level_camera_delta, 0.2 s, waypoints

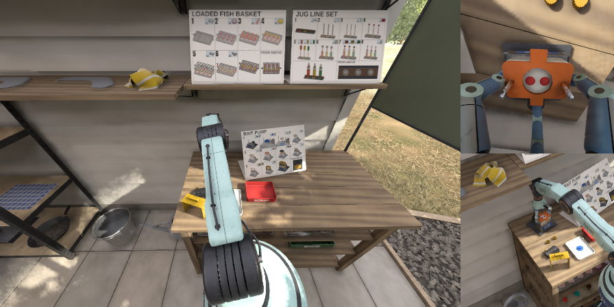R -100 634 807, 0 100 0, -96 0 27, 78, tips 0 -57 146, 44 31 146, -26 15 144. Base. Head -90 38. Camera 718, 0 61 79, 100 0 0

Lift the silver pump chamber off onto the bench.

R500492500500501500486t500515499i486479497m500500499 B500500500 E502500
